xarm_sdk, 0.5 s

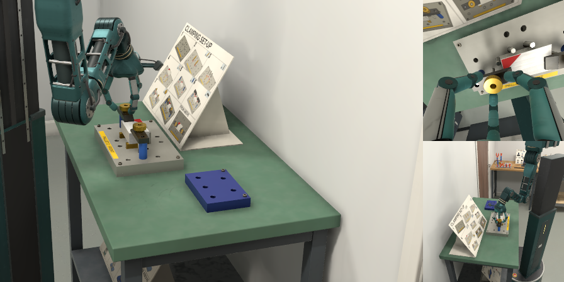R 27 353 110, 1 0 -100, -3 -100 0, 46, tips 0 -31 153, 27 16 153, -27 16 153. Base. Camera 1056 -1236 787, -40 83 -38, 90 44 3
arm.set_servo_cartesian([26.8, 352.9, 109.7, 180.0, -0.3, -1.8])
arm.set_gripper_position(265)
arm.move_thumb(0.0, -31.1, 152.7)
arm.move_index(27.1, 15.6, 152.7)
arm.move_middle(-27.3, 15.7, 152.6)
base.move(0.0, 0.0, 0.0)

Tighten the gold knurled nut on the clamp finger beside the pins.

arm.set_servo_cartesian([26.5, 353.2, 109.5, 180.0, -0.2, -2.1])
arm.set_gripper_position(102)
arm.move_thumb(0.0, -21.0, 150.8)
arm.move_index(15.6, 9.2, 149.8)
arm.move_middle(-15.8, 9.3, 149.7)
